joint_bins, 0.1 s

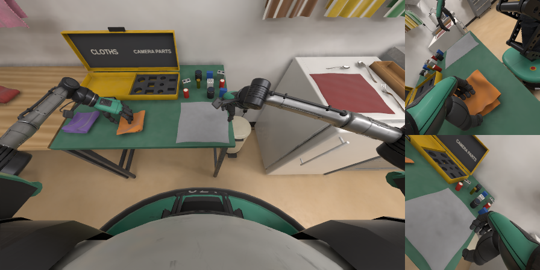R joints 56 51 -74 118 34 -67 57, 455 -104 116, -1 -1 -100, 97 24 -1, 47, tips 15 16 125, 21 78 125, 4 78 125, -12 79 121, -27 81 109. L joints 41 50 -39 55 96 -81 -97, 477 390 28, -1 3 -100, -9 100 3, 48, tips 15 -15 125, 21 -79 126, 4 -78 125, -12 -78 122, -28 -80 110. Torso joints 327. Base. Head 0 57. Camera 90 0 567, 50 0 -87, 0 -100 0

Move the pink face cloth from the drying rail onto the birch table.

128 128 128 128 128 128 128 126 128 128 128 128 128 128 128 128 128 128 128 128 128 128 128 127 128 129 127 129 129 126 129 128 128 128 128 128 128 128 128 128 128 128 128 128 128 128 128 128 128 128 128 128
